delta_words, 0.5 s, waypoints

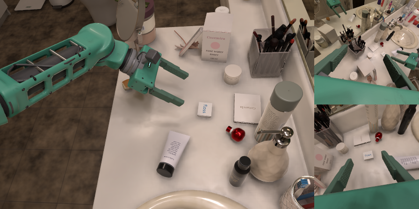R 6 535 410, 79 59 -15, -19 1 -98, 80. L 145 314 669, 42 57 -70, -87 5 -49, 104. Base. Camera 642, -9 82 56, 99 11 0

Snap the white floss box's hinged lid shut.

done
